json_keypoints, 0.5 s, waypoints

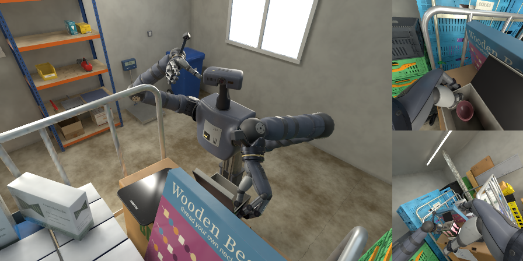R 317 42 1736, 5 97 -23, 95 2 31, 96, tips 15 -12 123, 21 106 124, 4 106 125, -13 107 122, -28 104 102. L 507 467 1552, 64 -6 -77, -5 -100 4, 0, tips 16 -40 124, 21 -52 126, 4 -52 124, -12 -50 122, -28 -49 109. Camera 820 633 2071, -54 -58 -60, -74 67 1
{"right": {"points": [310.8, -74.5, 1762.9, 261.8, 40.9, 1717.8, 372.0, 43.5, 1754.0], "thumb": [14.9, -12.0, 123.1], "index": [21.1, 105.6, 124.2], "middle": [3.9, 106.3, 125.3], "ring": [-12.6, 106.7, 121.6], "little": [-28.2, 104.4, 102.2]}, "left": {"points": [430.1, 473.8, 1643.4, 506.5, 456.6, 1551.9, 507.5, 476.6, 1551.2], "thumb": [15.8, -40.0, 124.4], "index": [21.3, -52.5, 126.2], "middle": [4.4, -51.6, 123.5], "ring": [-12.4, -49.6, 122.2], "little": [-27.9, -48.9, 109.3]}}

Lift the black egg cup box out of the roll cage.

{"right": {"points": [323.8, 33.9, 1790.7, 320.6, 154.4, 1733.8, 421.7, 124.0, 1781.9]}, "left": {"points": [375.9, 410.7, 1721.6, 459.1, 376.0, 1641.8, 463.2, 395.5, 1640.1], "thumb": [18.9, -74.1, 106.4], "index": [19.1, -31.4, 116.3], "middle": [4.1, -46.5, 121.0], "ring": [-11.6, -45.0, 120.1], "little": [-27.9, -48.8, 109.3]}}
